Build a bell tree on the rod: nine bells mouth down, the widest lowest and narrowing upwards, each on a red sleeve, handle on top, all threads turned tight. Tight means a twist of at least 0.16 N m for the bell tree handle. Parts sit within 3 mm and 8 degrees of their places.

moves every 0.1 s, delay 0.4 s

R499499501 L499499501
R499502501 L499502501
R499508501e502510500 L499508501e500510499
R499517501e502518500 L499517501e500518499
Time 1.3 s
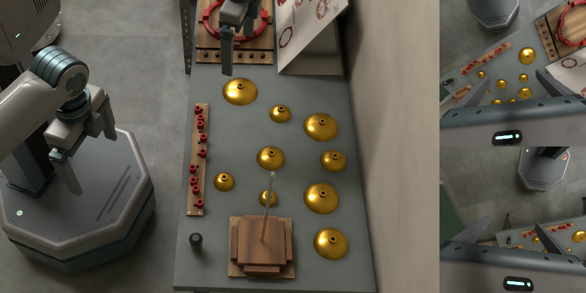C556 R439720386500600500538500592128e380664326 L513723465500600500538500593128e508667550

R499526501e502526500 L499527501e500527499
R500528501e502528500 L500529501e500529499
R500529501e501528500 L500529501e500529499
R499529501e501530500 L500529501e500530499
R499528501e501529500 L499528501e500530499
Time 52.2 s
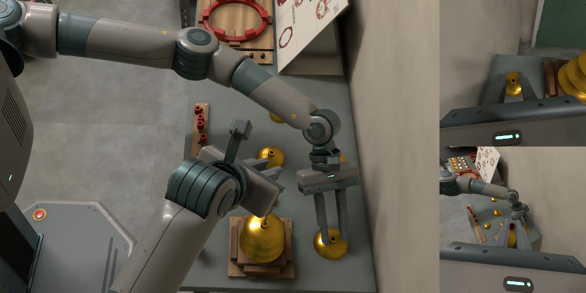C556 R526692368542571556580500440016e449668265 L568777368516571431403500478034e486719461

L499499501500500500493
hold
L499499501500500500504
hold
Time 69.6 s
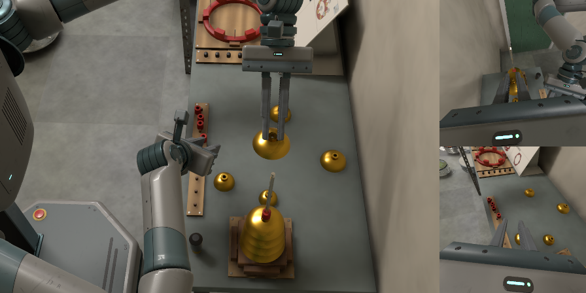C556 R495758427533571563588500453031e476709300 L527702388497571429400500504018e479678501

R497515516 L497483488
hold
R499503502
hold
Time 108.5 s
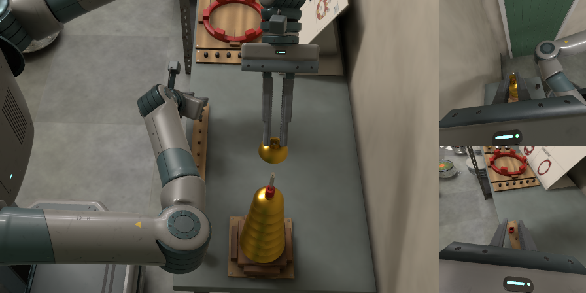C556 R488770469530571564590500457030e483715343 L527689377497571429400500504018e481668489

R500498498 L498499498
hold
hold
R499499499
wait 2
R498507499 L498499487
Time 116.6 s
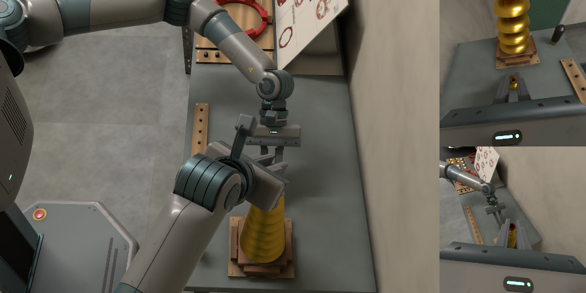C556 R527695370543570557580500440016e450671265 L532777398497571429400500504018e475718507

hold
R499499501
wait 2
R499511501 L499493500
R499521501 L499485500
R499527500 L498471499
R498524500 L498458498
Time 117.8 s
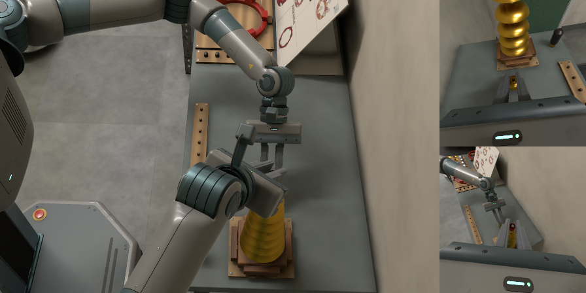C556 R527702370543570557580500440016e450675264 L532771398497571429400500504018e476715508

R498499499 L496453495
R496498498500500500521 L496456495
R492497493499499501500 L496458494
R486498488498499502500 L496459494
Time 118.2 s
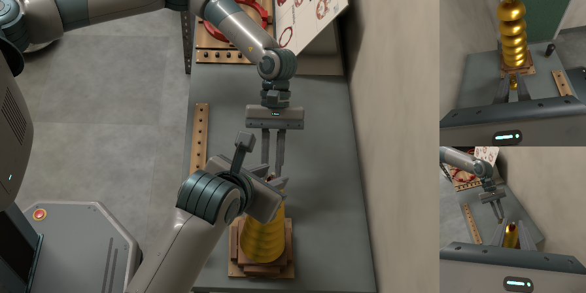C556 R527705370543570557580500440030e450676264 L532755397497571429400500504018e477705508

R472503479494497504500 L495461493
R458510473490494507500 L496462493
R447521471486492510500e482494487 L495464492
R441531475483491511500 L496463492e502479493
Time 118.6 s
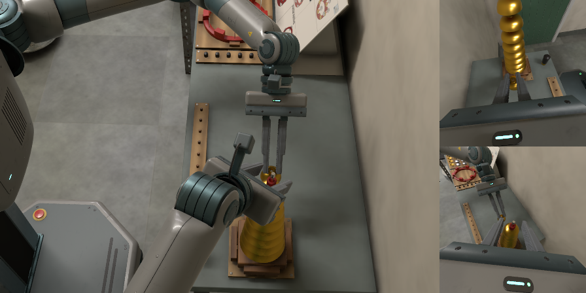C556 R526704368542571556580500440051e449676263 L531742395497571429400499504018e478699508

R442541482482491511500 L496463492
R445547490482491511500 L496462492
R451552497482491511500 L495462491
R457555504482491510500 L495460489
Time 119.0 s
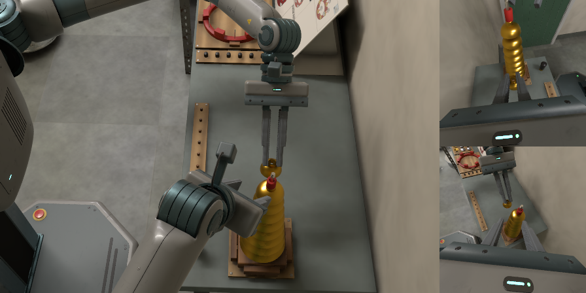C556 R512710359532581550584500446051e443674258 L530730392497571429400500504018e478693506

R464559509482491510500e529503524 L495458487500500499500
R471561514482491509500e536504531 L495456485
R478563518482492509500e542505539 L495452483
R484564520481492508500 L494450480
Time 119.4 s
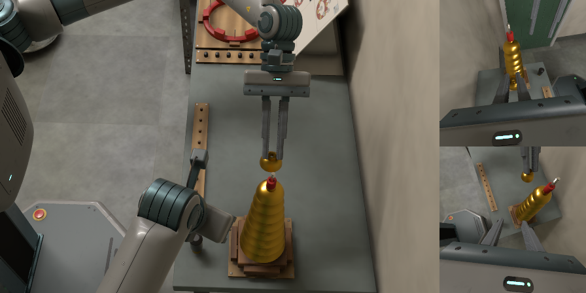C556 R496725357519592535589499454051e444675259 L529719389497571429400500504018e479685503

R491564520481491507500 L495449478
R496561519482491506500 L494450476
R499551514486493505500 L496459479
R500538509491496503500 L496469483
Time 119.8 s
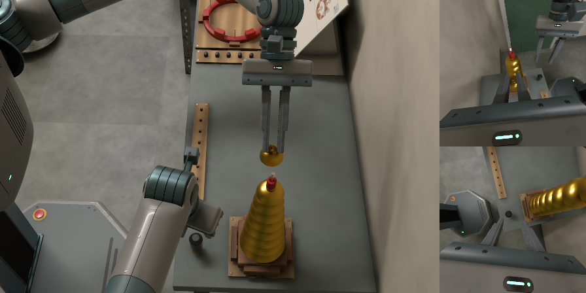C556 R489745362507598518593500462051e455676270 L527705384497571430400500504018e480677498

R500522504495498501500 L497481489
R499511502
hold
hold
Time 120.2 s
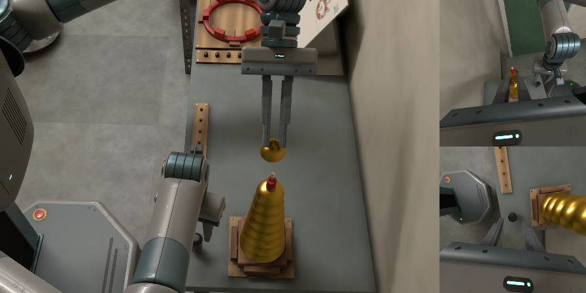C556 R488762367500600502595500470051e467681284 L527692378497571430400500504018e480669491

hold
hold
R499511500 L498499489
R500523500 L498500477
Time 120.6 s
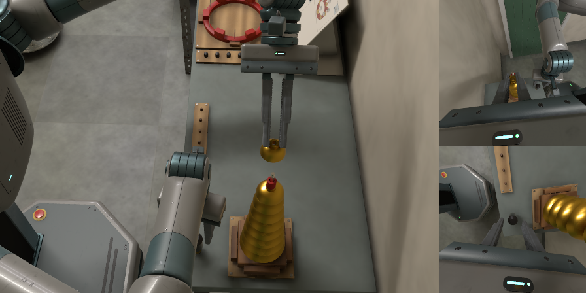C556 R488765367500600500596500471051e469683286 L526690376497571429400500504018e481668489

R500531499e503518501 L498501470
R500531499 L499503470
R499524499 L498510479
R498517501 L498517488e504506492
R499509501 L498520496e503510500
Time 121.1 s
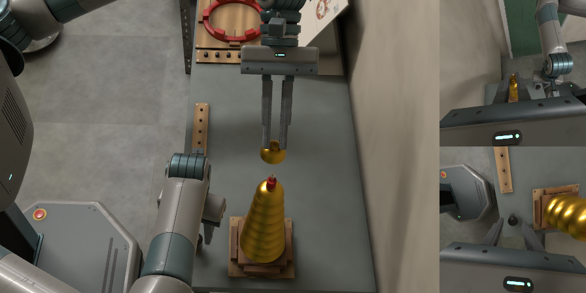C556 R488769367500600500596500471051e469686286 L526690372497571429400500504018e482668485

L499518499
L499511501
L499506500
hold
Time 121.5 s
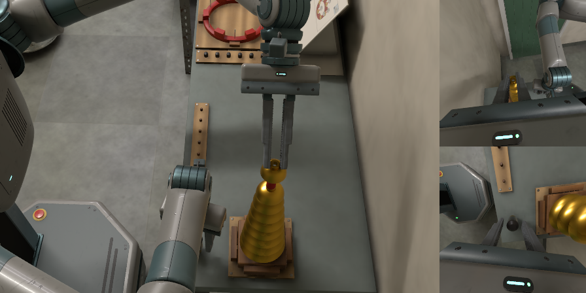C556 R488776367500600500596500470051e470689287 L526693365497571430400500504018e483669482

R499499500500500500464
hold
hold
hold
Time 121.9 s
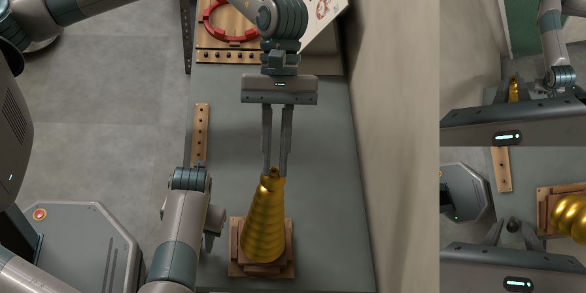C556 R488777367500600500596500471051e470689287 L526697365497571429400500504018e483670482

hold
hold
hold
R499496501 L498503501
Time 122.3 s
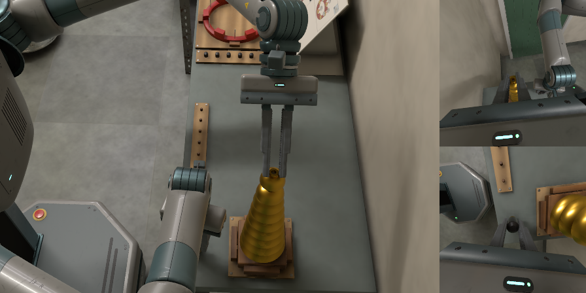C556 R488777367500600500596500471030e470689287 L526697365497571429400500504018e483670482

R499493501 L498507501
R499488501500499500500 L499511501
R499484500500498500500 L499510501
R500477500500496500500 L499507501
R500469499500493500500 L499505500500500500515
R501461499500490500500
R502455499500487500500 L499501501
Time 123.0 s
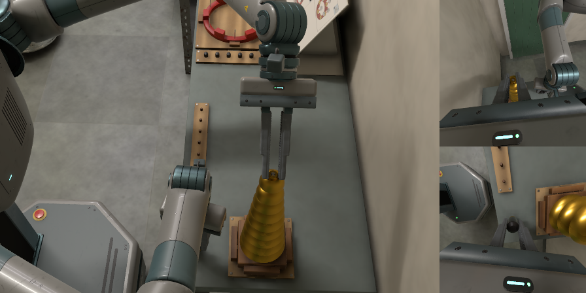C556 R488775367500600500596500471030e470688286 L526700365497571429400500504018e483672483

R504450498500486500500 L499499502
R505446498500485500500e494471500 L499497505
R507442497499484500500e493469499 L499496510
R509438497499482500500e493468501 L499494517
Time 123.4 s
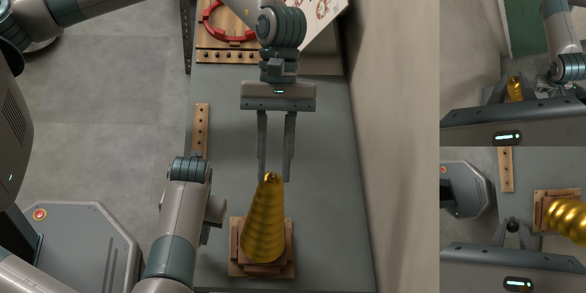C556 R489764366500600500598500480030e468682285 L526701365497571429400500504033e484673483

R512435496499481500500e493470502 L500491530
R514433496500480500500e493471503 L501486543
R517432495500480500500e494472506 L501482554
R520431495500479500500e496473509 L501478560
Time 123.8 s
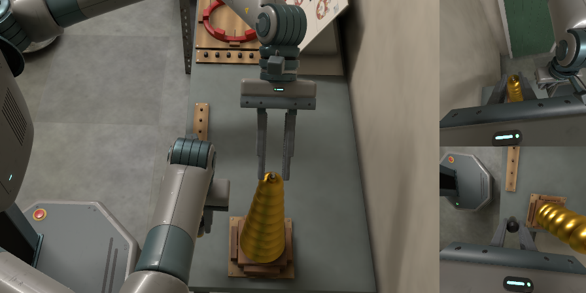C556 R491747366500600500600500497030e466673285 L526701368497571430400500504033e483673485

R524431495500479500500e498474513 L501476560
R528432494499478500500 L501476555
R533434494499478500500 L500478546
R538437493499478500500 L500481537
